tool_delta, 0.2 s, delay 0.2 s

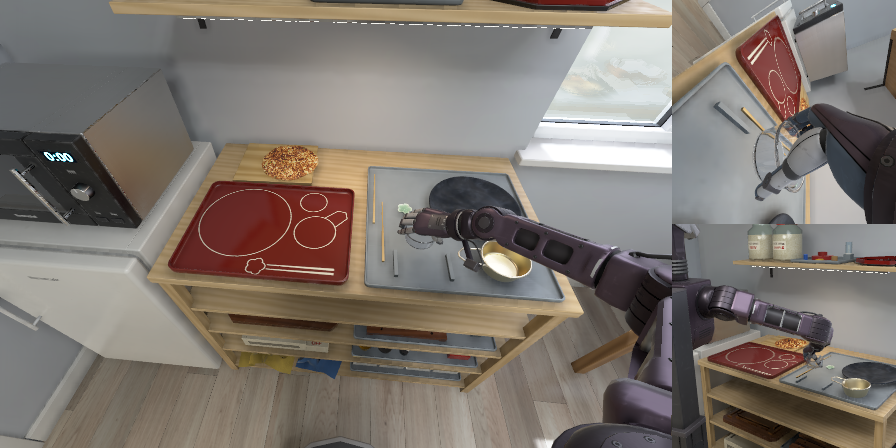R 207 565 468, 5 89 45, -94 -11 31, 81, tips 13 -9 104, 19 89 104, 3 84 105, -11 84 102, -23 79 90. Base. Head -10 49. Camera 1484, 0 75 67, 100 0 0

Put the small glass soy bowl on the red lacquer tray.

R496500507500501500487t499520504i499488503m501492500r501497500l500500500 B585458560
